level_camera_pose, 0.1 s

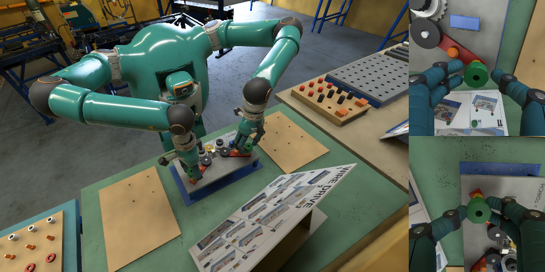R -79 526 322, 0 100 1, -53 -1 85, 21, tips 0 -19 144, 12 19 146, -12 20 146. L 121 535 428, 1 100 0, 86 -1 50, 37, tips 0 28 145, 12 -27 147, -12 -27 147. Base. Camera 650, -5 74 67, 100 7 0
R480631331500600501447499585021t500500500i500500500m500500500 L530634357501600500586499550037t500500500i500500500m500500500 B500500500

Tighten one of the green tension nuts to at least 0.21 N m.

R480632331500600501448499585007t500524489i500479492m500478491
